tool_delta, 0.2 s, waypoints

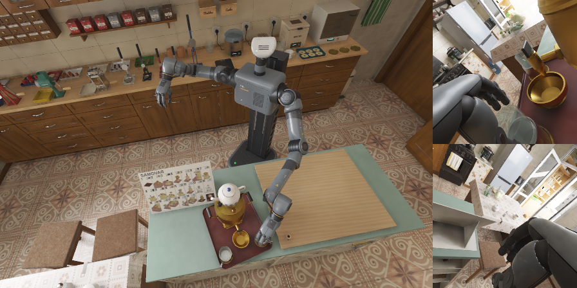R -361 783 915, -8 98 -16, -43 -18 -88, 28, tips 17 25 123, 26 69 125, 6 69 124, -13 40 67. L 154 1128 240, -10 98 -17, 59 20 79, 60, tips 16 -7 124, 27 -83 125, 6 -85 125, -14 -43 56. Base. Camera 1238, -6 80 60, 100 8 0

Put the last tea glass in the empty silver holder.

R500500500500500500499t500500500i500499500m500500500r500500499 L503505456500500500512t500506500i501493500m500494500r500502505 B500500500
